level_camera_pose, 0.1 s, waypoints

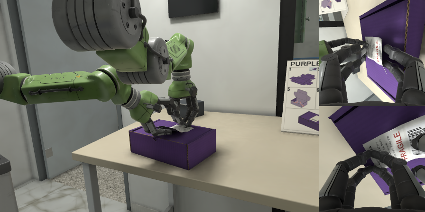R 71 256 848, 3 100 3, -92 4 -38, 0, tips 19 -6 146, 18 5 146, -18 6 146, -18 -5 147. L 15 230 779, 64 59 49, -47 81 -36, 44, tips 18 30 146, 18 -30 146, -18 -30 146, -18 31 146. Base. Camera 352, -1 22 97, 100 6 0
R518564462503600503408504462000t500500500i500500500m500500500r500500500 L504557445564559549453581464044t500500500i500500500m500500500r500500500 B500500500

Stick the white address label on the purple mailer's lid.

R518565462502600503408503462000t500509496i500486493m500486494r500514494 Lr500498499
